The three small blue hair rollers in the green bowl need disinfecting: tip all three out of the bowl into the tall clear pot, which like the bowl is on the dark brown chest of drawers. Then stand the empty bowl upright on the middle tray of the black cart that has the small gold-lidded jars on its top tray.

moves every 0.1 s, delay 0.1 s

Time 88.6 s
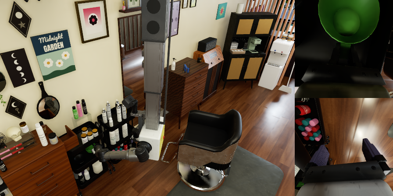C533 R469928665500600500589500454094e518865728 L354932635459583539568500573023e405850555

hold
hold
hold
hold
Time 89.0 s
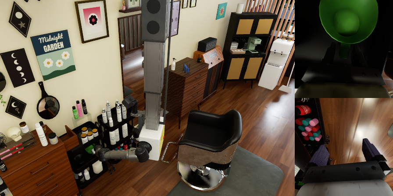C533 R469928665500600500589500454094e518865728 L354932635459583538568500573046e405850555

hold
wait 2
L501498499501500501500
L502494498502500502500
L503490497504500504500
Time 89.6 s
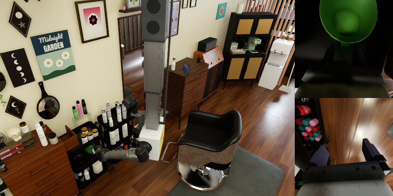C533 R469928665500600500589500454094e518865728 L355931634458582539568500573046e404850554

L504487495506500506500
L508484491507500508500
L512482488509500510500
L516482485511500511500
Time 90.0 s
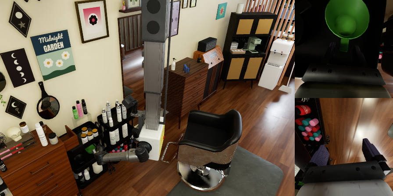C533 R469928665500600500589500454094e518865728 L357925632450574546568501573046e402849545

L519484483512500511500
L520486481511500511500
L522487480510500511500
L524489477509500509500
